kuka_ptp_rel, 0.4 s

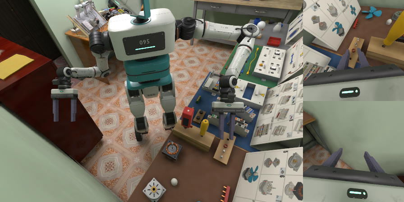R joints -28 11 62 139 -125 79 -17, 314 -500 105, 76 -15 -64, -20 -98 0, 90. L joints 71 74 -94 115 -143 36 54, 552 309 63, 71 -17 -68, -24 -97 0, 32. Torso joints 368. Base. Camera 863 -25 759, -66 1 -75, 13 99 -10

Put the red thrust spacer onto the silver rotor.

R: PTP_REL {A1 -0.03, A2 -0.03, A3 0.05, A4 0.01, A5 0.05, A6 -0.02, A7 -0.03}
L: PTP_REL {A1 -1.60, A2 -4.32, A3 0.24, A4 -5.13, A5 -1.14, A6 -1.01, A7 0.76}
